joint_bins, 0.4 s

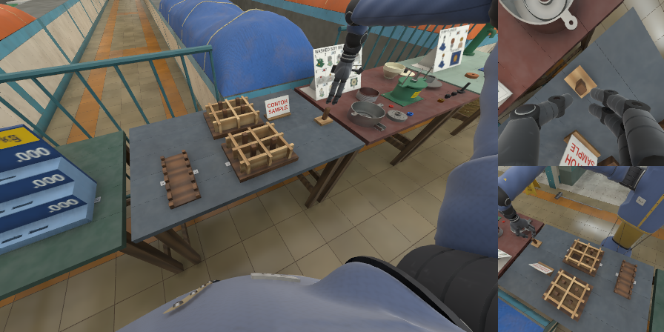R joints 118 41 -134 66 -76 29 -43, 906 -565 146, -1 1 -100, -90 44 1, 28, tips 0 -26 177, 15 25 178, -15 25 178. Torso joints 587. Base. Camera 134 -18 598, 63 -8 -77, -14 -99 0

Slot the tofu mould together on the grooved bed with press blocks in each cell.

124 128 128 124 130 127 129 47 128 128 128 128 128 128 128 128 128 128 128 128 128
